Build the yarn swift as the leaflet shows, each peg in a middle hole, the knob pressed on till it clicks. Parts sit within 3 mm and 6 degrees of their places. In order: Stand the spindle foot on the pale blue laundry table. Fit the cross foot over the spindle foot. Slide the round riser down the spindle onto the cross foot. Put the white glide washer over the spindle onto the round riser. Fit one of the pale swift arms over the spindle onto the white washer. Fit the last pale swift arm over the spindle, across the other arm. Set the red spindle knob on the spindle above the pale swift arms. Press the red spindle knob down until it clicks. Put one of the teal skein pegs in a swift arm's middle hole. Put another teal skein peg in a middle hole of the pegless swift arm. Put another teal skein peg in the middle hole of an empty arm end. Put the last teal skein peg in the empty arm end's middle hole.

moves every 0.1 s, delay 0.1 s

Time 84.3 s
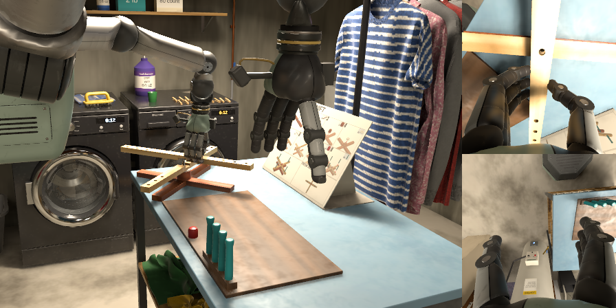C517 R526551418500600501463500593126t500425645i523574647m500574647r477574647e478459360 L479621635495600497539505592024t500522644i523480647m500480647r477480646e425521600

L499505499t500477490i500515494
L499503499
L499501499
hold
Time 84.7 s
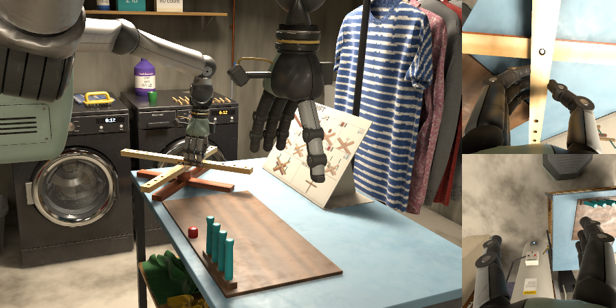C517 R525551418501600501463500593126t500425645i523574647m500574647r477574647e478459360 L478624636495600497539505592024t500522644i523480646m500480647r477480646e425522600

hold
hold
L499503498
L499508498
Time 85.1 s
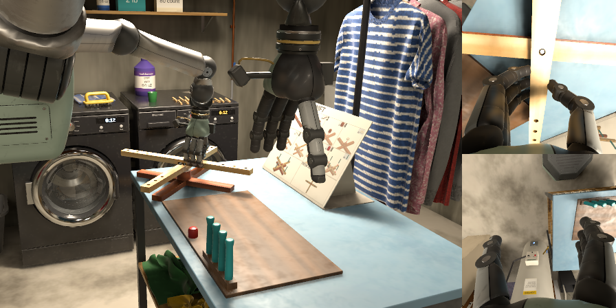C517 R525551418500600501463500593126t500425645i523574647m500574647r477574647e478459360 L478624636495600497539505592024t500522644i523480646m500480647r477480646e425522600

L499509499
L499508499
L499504499
hold
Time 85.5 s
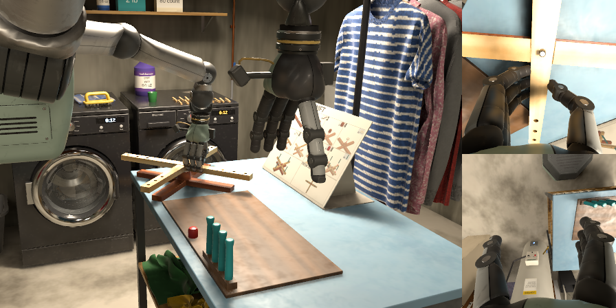C517 R526551418500600501463500593126t500425645i523574647m500574647r477574647e478459360 L478629635495600497540505592024t500522644i523480646m500480647r477480646e426525599

hold
hold
L499499499t500480493i500509497r500509497
Lt500489498i500501501m500506499r500501501
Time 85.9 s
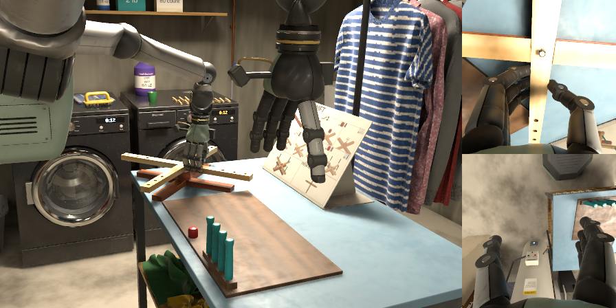C517 R525551418500600501463500593126t500425645i523574647m500574647r477574647e478459360 L478629636495600497539505592024t500522644i523480646m500480647r477480646e426525599

Lt500510506i500468505m500487504r500473506
Lt500538505i500440497m500464504r500443499
Lt500551501i500430486m500456502r500430487
Lt500546496i500450484m500459496
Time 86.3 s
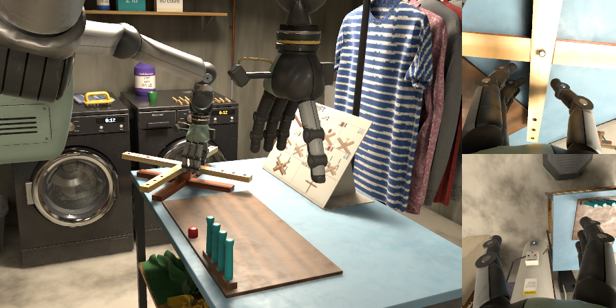C517 R525551418500600501463500593126t500425645i523574647m500574647r477574647e478459360 L478628636495600497539505592060t500538650i523442651m500460652r477445652e427525599

Lt500529494i500475487m500474494r500472486
Li500487491r500487491
Lt500504499i500494495m500494498r500489491
Lt500503499
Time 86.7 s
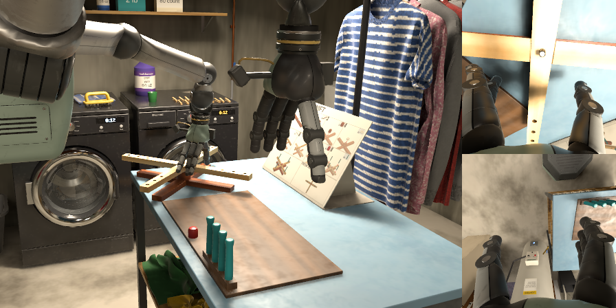C517 R525551418500600501463500593126t500425645i523574647m500574647r477574647e478459360 L478629636495600497539505592126t500574646i523405636m500427647r477403634e427525599

hold
L499497499t500498499i500494495m500503500
L499490498t500494500m500507500
L499484496t500491500m500510500
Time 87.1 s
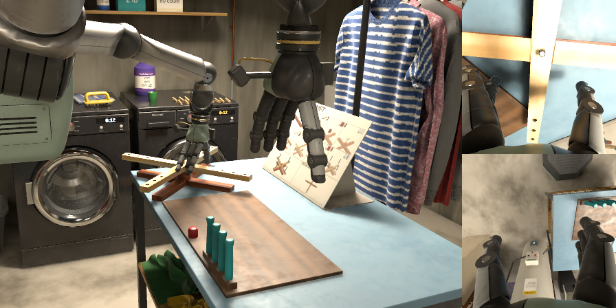C517 R525551418500600501463500593126t500425645i523574647m500574647r477574647e478459360 L478628636495600497539505592126t500574645i523401632m500428647r477398629e427525599

L500482490t500490500m500511500
L500483484500501500500t500490500i500499499m500511500
L500484478500503500500t500492500m500511500
L501487473500505500500t500494500m500511500
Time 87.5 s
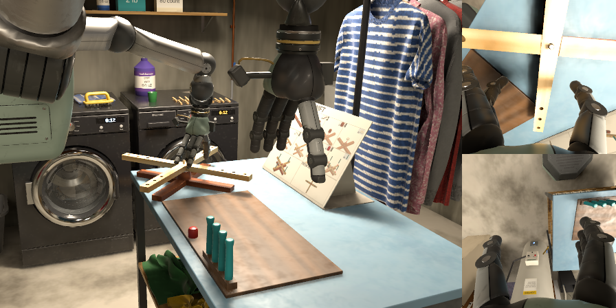C517 R525551418500600501463500593126t500425645i523574647m500574647r477574647e478459360 L478621631495600497541504591104t500562646i523398630m500441647r477398629e422520601

L501492468500507500500t500494499m500511500
L501497466500509499500t500494499m500511500
L501500465500510499500t500493499m500512500e494496502
L501502465500509499500t500492500m500512500
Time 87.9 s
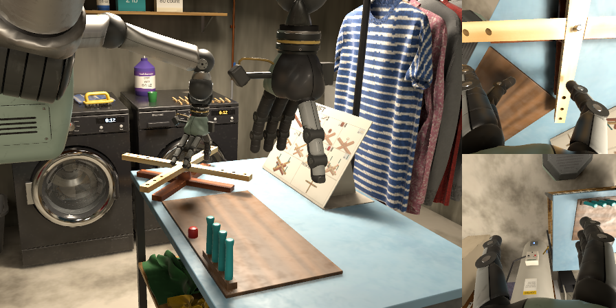C517 R525551418500600501463499593126t500425645i523574647m500574647r477574647e478459360 L479618617496600498551504586084t500556645i523399631m500454647r477398629e416518603

L501503465500508500500t500491500m500512500
L502504465499508500500t500491500m500512500
L502504465499508500500t500491500m500512500
L501504465500508499500t500491500m500505500
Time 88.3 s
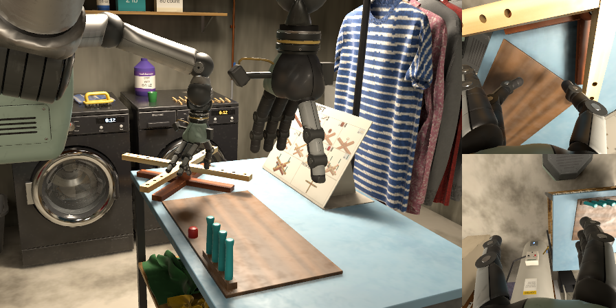C517 R525551418500600501463500593126t500425645i523574647m500574647r477574647e478459361 L479620602496600499562504579062t500547645i523399631m500468647r477398629e415518603

L501504465500507499500t500491500m500505500
L501504466500507499500t500490500
L502504465500508500500t500489500e513501497
Re501499502 L501505465500508500500t500488500e514500496
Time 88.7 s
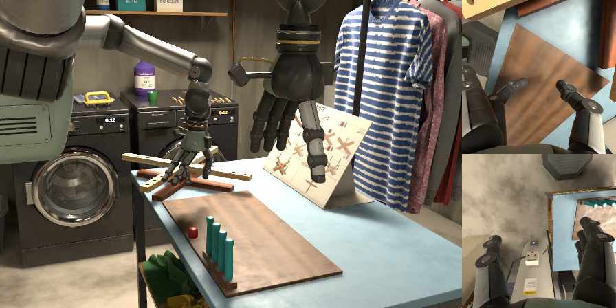C517 R525551418500600501463500593126t500425645i523574647m500574647r477574647e478459361 L479622586497600500570502571046t500537645i523399631m500474647r477398629e416519603

L501504465500508499500t500495499i500499499m500509498r500501501
L501504465500507499500t500499500m500501500r500499500
L501505466500507500500t500498500i500498498m500499500
L501504466499508500500t500497500
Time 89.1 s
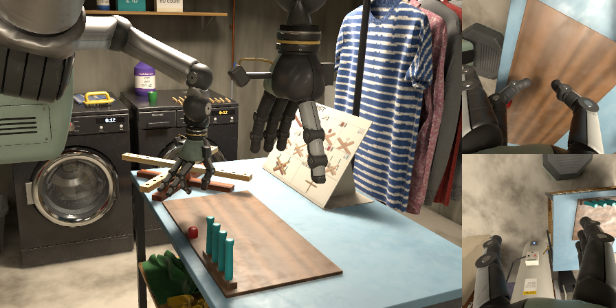C517 R525551418500600501463500593126t500425645i523574647m500574647r477574647e478459361 L480624571497600500578502562035t500531645i523399631m500478646r477397629e422520601

L501504465499508499500
L501505465500507499500
L501505465500508499500
L502504466500508499500e524503488
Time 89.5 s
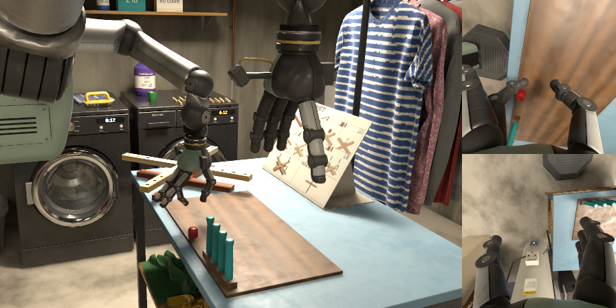C517 R526551418500600501463500593126t500425645i523574647m500574647r477574647e478459361 L480627556498600500585501553036t500528645i523399631m500475647r477397629e429522598

L501504466500507500500
L501504469500507500500
L500503471500507499500
L500503476500505499500
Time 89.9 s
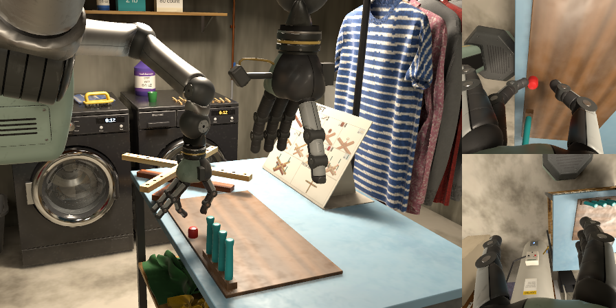C517 R526551418500600501463499593126t500425645i523574647m500574647r477574647e478459361 L481629542499600501590501543036t500528645i523399631m500475647r477397629e439524592

L500502481500504500500
L500501487500503500500
hold
hold
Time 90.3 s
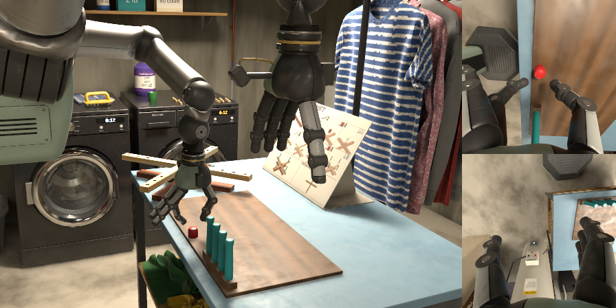C517 R526551418500600501463499593126t500425645i523574647m500574647r477574647e478459361 L481630534499600501593500538036t500528645i523399631m500475647r477397629e444526588

hold
hold
hold
L499500501
hold
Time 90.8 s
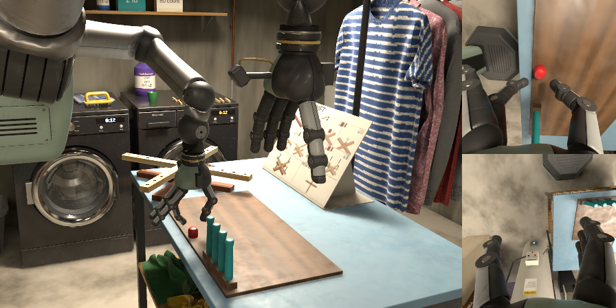C517 R526551418500600501463499593126t500425645i523574647m500574647r477574647e478459361 L481630534499600501593500538036t500528645i523399631m500475647r477397629e444526588

hold
L498506501
L498512502
L499516502499500500500
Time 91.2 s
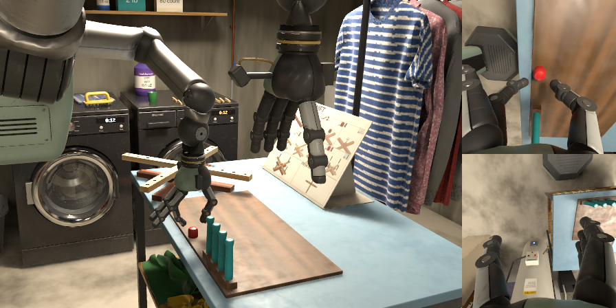C517 R526551418500600501463499593126t500425645i523574647m500574647r477574647e478459361 L480632535499600501593501538036t500528645i523399631m500475647r477397629e444527588

L499517502
L498514501
L499509500
hold
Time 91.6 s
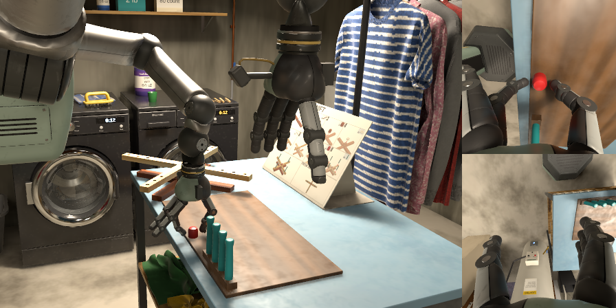C517 R526551418500600501463499593126t500425645i523574647m500574647r477574647e478459361 L480638535499600500593501538036t500528645i523399631m500475647r477397629e444531588

hold
hold
Lt500497500i500498498m500503500
Lt500495500m500505500
hold
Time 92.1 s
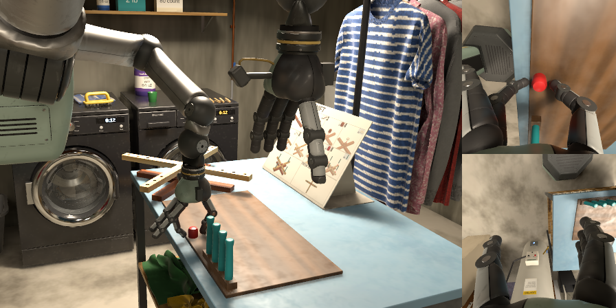C517 R526551418500600501463499593126t500425645i523574647m500574647r477574647e478459361 L481639535499600500593501538034t500527645i523400631m500476647r477397629e444531588

Lt500495500m500505500
Lt500495500m500505500
Lt500495500m500505500
Lt500499500m500501500
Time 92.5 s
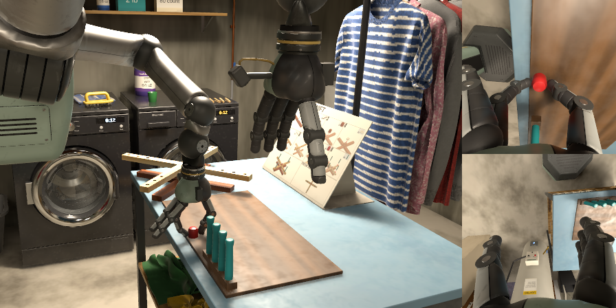C517 R526551418500600501463499593126t500425645i523574647m500574647r477574647e478459361 L481639535499600500593501538023t500522645i523400632m500481647r477397629e444531588

Lt500491496i500499499m500515494r500502502
Lt500482492i500502501m500529486r500505505
Lt500475488i500505504m500538479r500506505
L499495501i500506505m500536480r500507506
L498486502t500475489i500505504m500536480r500506505
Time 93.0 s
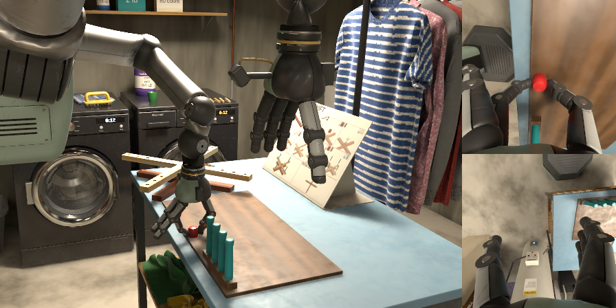C517 R526551418500600501463499593126t500425645i523574647m500574647r477574647e478459361 L481639535499600500593501538019t500520644i523404635m500483646r477401632e444531588

L497479511i500503502r500506505
L494476527i500503502r500507505e481479515
L491479541
L491485548t500476489i500502501
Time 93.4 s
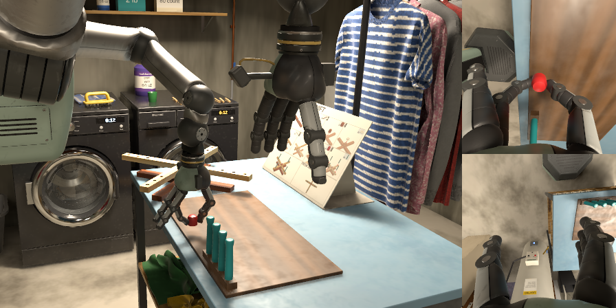C517 R526551418500600501463499593126t500425645i523574647m500574647r477574647e478459361 L480631541499600500593501538019t500519644i523410639m500483646r477408638e439526592

L490490551i500503502r500503502
L490491552
L490492552i500503502r500503502
L491493551i500501501
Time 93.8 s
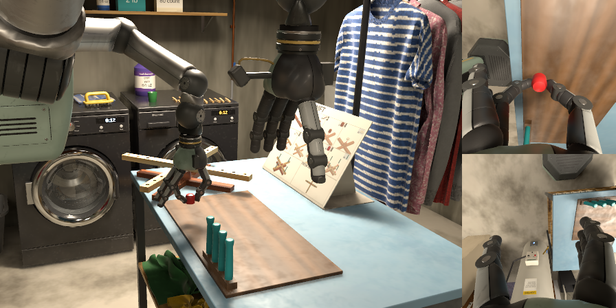C517 R525551418500600501463499593126t500425645i523574647m500574647r477574647e478459361 L477626563499600499593501538019t500519644i523412641m500483646r477412640e423521601

L490493551e477493507
L490494551e481493506
L490493552501500500500i500498499
L490493550
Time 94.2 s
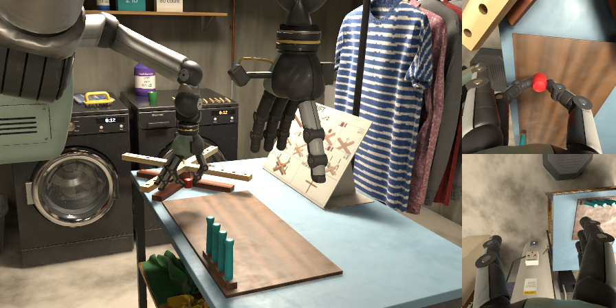C517 R525551418500600501463499593126t500425645i523574647m500574647r477574647e478459361 L474623586499600499593501538019t500519644i523413641m500483646r477414642e411518604

L490493550
L490493550
L490493551
L491493551
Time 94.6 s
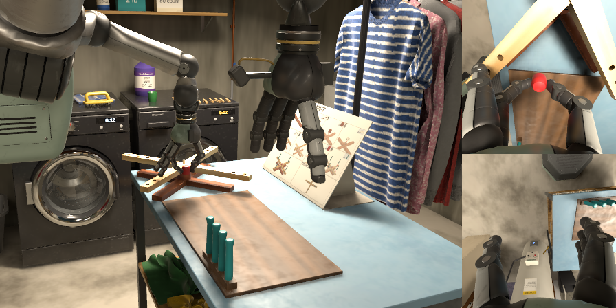C517 R525551418500600501463499593126t500425645i523574647m500574647r477574647e478459361 L470621609499600500593501538019t500519644i523412641m500483646r477414642e404517605

L491493550e506496500
L491493548
L492493542
L493495530
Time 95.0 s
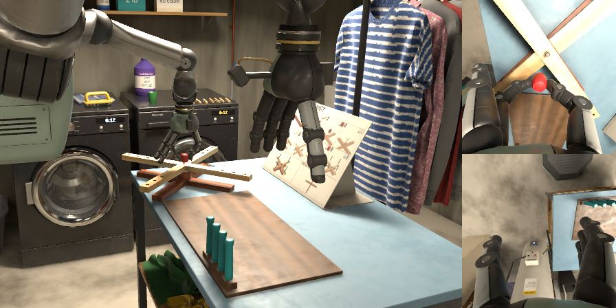C517 R525551418500600501463500593126t500425645i523574647m500574647r477574647e478459361 L467618632499600500593501538019t500519644i523412641m500483646r477414642e406516605

L496496518
hold
hold
hold
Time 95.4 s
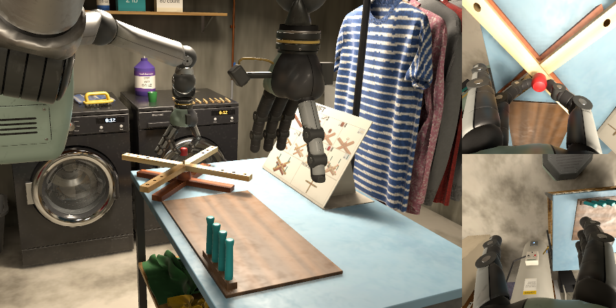C517 R525551418501600501463500593126t500425645i523574647m500574647r477574647e478459361 L466617641499600500593501537019t500519644i523412641m500483646r477414642e409516605

L499499499
hold
hold
L499499498
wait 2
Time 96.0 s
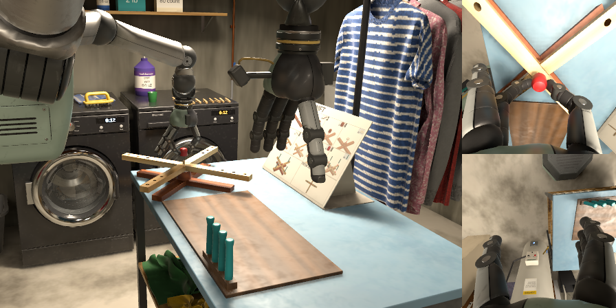C517 R525551418500600501463500593126t500425645i523574647m500574647r477574647e478459361 L466617641499600500593501538019t500519644i523412641m500483646r477414642e408516605

hold
L500500497500500499500
L499502496499500498500
L499504497
L499505499
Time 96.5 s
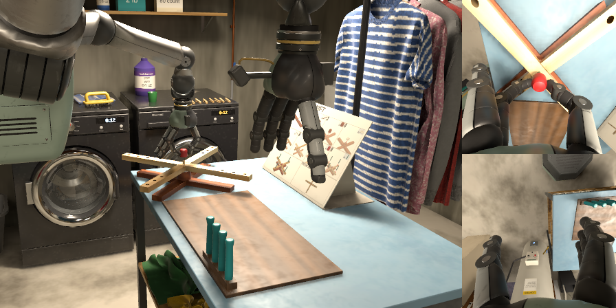C517 R525551418500600501463500593126t500425645i523574647m500574647r477574647e478459361 L466618640501600499593499538019t500519644i523412641m500483646r477414642e407516605

L500506499
L500506499
L499505499
L499503499
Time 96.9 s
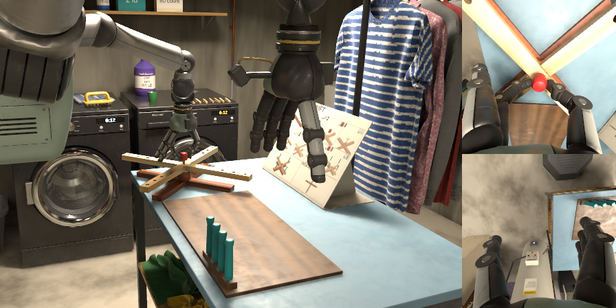C517 R525551418500600501463500593126t500425645i523574647m500574647r477574647e478459361 L466621640501600499593499538019t500519644i523412641m500483646r477414642e408518605

L499501499
hold
hold
L499502499
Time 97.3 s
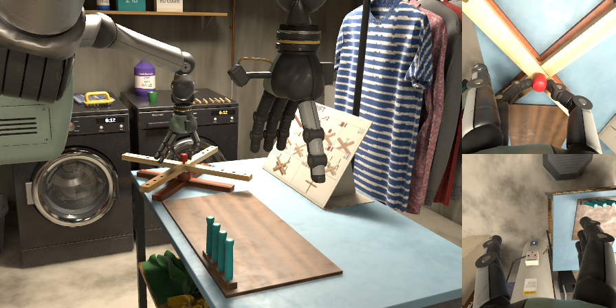C517 R525551418500600501463500593126t500425645i523574647m500574647r477574647e478459361 L466622640501600499593499538019t500519644i523412641m500483646r477414642e408518605

L499504499
L499505499
L499505499
L498506499
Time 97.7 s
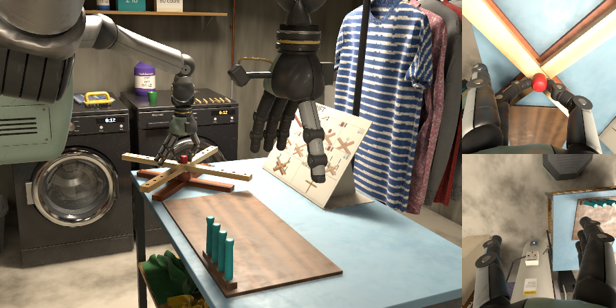C517 R525551418500600501463500593126t500425645i523574647m500574647r477574647e478459361 L466624640501600499593499538019t500519644i523412641m500483646r477414642e409519605

L498508499
hold
L499502501t500482492m500522487r500499499
Lm500521488
